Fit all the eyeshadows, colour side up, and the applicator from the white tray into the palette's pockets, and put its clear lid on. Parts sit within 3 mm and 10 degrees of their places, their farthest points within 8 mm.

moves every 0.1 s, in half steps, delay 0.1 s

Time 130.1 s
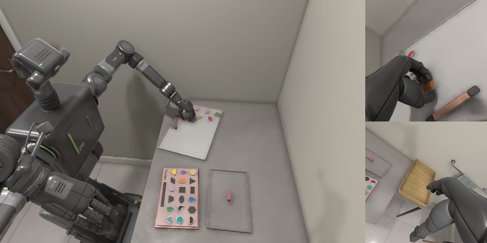C544 R441624316500600500598500481096t515488623i521606624m504606625r487607622l472604602e379630278 L495744515500600500402500518022t515472624i524435626m506435625r490460566l478461559e414650547

Lt500496500i500506500m500505500
Lt499500500i500506500m500505500
Lt500497499i499502499m500501499
Lt501491497i499503498m500502498r500499498l500500498
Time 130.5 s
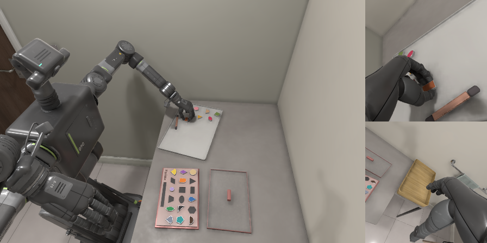C544 R441624316500600500598500481096t515488623i521606624m504606625r487607622l472604602e379630278 L495744515500600500402501518015t515470625i524440626m506440626r490460566l478461559e414650547

Lt501488496r500500497l501500497
Lt501489497i499504499m500503499
L501492499t501491498m499504499r500500497l501499497
L501482499t501492498m499505498r500500497
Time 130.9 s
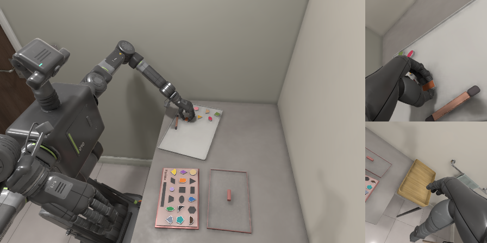C544 R441624316500600500598500481096t515488623i521606624m504606625r487607622l472604602e379630278 L495744515500600500402500518014t515468624i524439625m507439625r490460563l479461557e414650547

L501464493i499506498l500500498
L501452482r500500497l500500498
L503452453501498501500
L506464422r500499497l500499498
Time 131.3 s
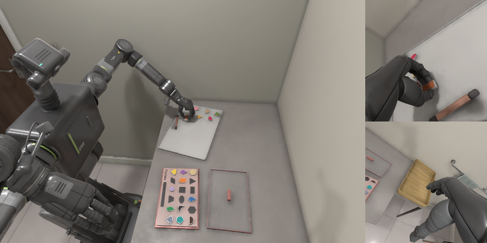C544 R441624316500600500598500481096t515488623i521606624m504606625r487607622l472604602e379630278 L495738514501600500402501518014t515468624i524440626m506439625r490460560l479460554e412647548

L508476397500498500500
L508486388500496500500
L508494385500496500500m500504499r499499499l500499499
L506498384500496500500e566548472
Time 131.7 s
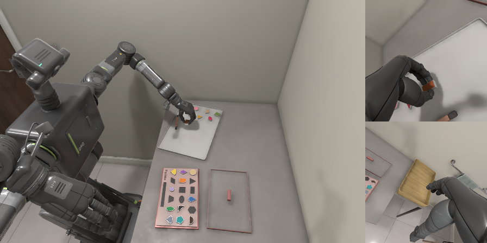C544 R441624316500600500598500481096t515488623i521606624m504606625r487607622l472604602e379630278 L496732495500600500401500516014t515469624i524440625m506439625r491459557l479459552e417652546

L506498384
L508498385500498500500r500499499
L506500384500496500500
L506500384
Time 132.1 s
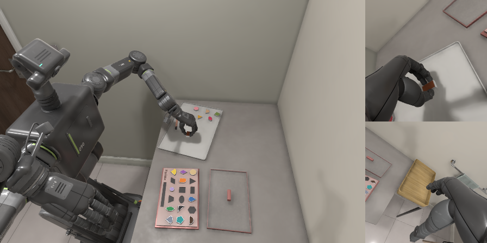C544 R441624316500600500598500481096t515488623i521606624m504606625r487607622l472604602e379630278 L497732472500600500401500514014t515469624i524440625m506439625r490458557l478458551e431663539

L505498385500496500500
L506498387e575544419
L506500387500496500500
L506500384
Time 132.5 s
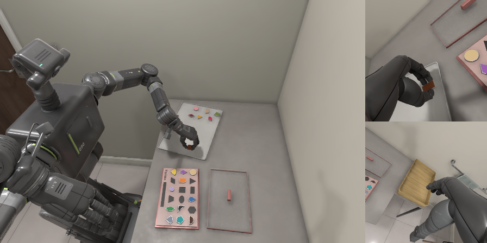C544 R441624316500600500598500481096t515488623i521606624m504606625r487607622l472604602e379630278 L498732448500600500401500511014t515469624i524440625m506439625r490458556l478458551e447674525

L505500385500496500500
L506498387
L505498385499496499500e546524392
L503500387e539516390
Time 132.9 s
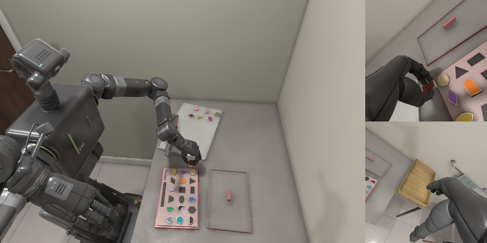C544 R441624315500600500598500481096t515488623i521606624m504606625r487607622l472604602e379630278 L500732424500600501400500508014t515469624i524440625m506439625r490458556l478458551e459682504

L505506397500498500500e528514396
L504512409500498500500e516516405
L503520433499496499500e507516429
L502526458
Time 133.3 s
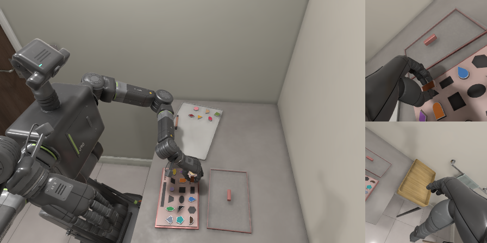C544 R441624315500600500598500481096t515488623i521606624m504606625r487607622l472604602e379630278 L501734402500600501400500506014t515469624i524440625m506439625r490458556l478458551e465685483

L500524480
L499516496
L499506501500500500500
hold
